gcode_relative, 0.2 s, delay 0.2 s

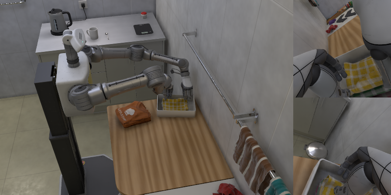R 629 159 86, -2 -7 -100, 46 88 -7, 26, tips 15 30 134, 25 72 136, 6 72 135, -11 72 131. L 761 131 87, -2 -7 -100, -6 100 -6, 26, tips 15 -29 134, 25 -71 135, 7 -72 135, -12 -72 131. Base. Camera 237 -1408 1400, 12 76 -63, 98 -18 -3

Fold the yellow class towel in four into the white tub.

T1 G91 G1 X-2.1 Y-1.3 Z12.8 A0.0 B0.0 C0.0 S26.0
T2 G91 G1 X0.8 Y-2.2 Z11.8 A0.0 B0.0 C0.0 S26.1
